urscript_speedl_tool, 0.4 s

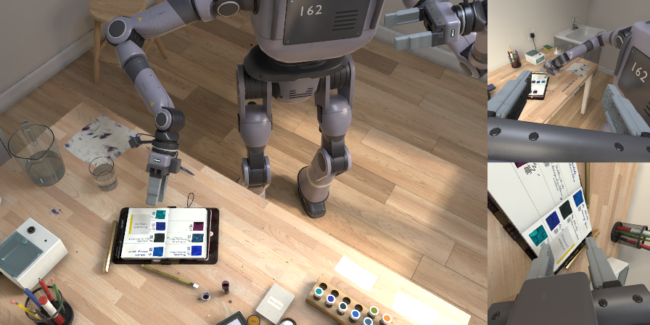R -216 1048 688, -19 70 -69, -13 -71 -69, 45. L 341 650 869, -97 22 -2, 2 15 99, 94. Camera 1137, 1 79 61, 100 -1 0

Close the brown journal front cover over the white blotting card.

speedl(in_tool([0.158, -0.008, 0.001, -0.08, -0.39, 0.47]), a=5) # right
rq_move(133) # right
speedl(in_tool([0.000, 0.000, 0.000, 0.00, 0.00, 0.00]), a=5) # left
rq_move(0) # left
